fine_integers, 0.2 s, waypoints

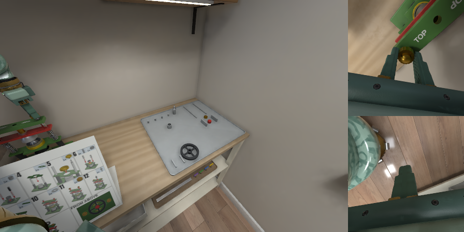R 151 -289 466, 19 -5 -98, 66 -73 17, 0. L 311 737 1107, -1 0 -100, 16 99 0, 27. Base. Head 20 38. Camera 138 30 1414, 74 27 -61, 34 -94 0
15070,-28947,46593,28094,10958,2498,0,31129,73748,110739,-2558,-31187,-40,2737,0,0,0,3483,6618

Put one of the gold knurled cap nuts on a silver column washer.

15081,-28956,46580,28097,10957,2500,0,31095,73750,110507,-2544,-31187,-39,2456,-5,4,0,3479,6622
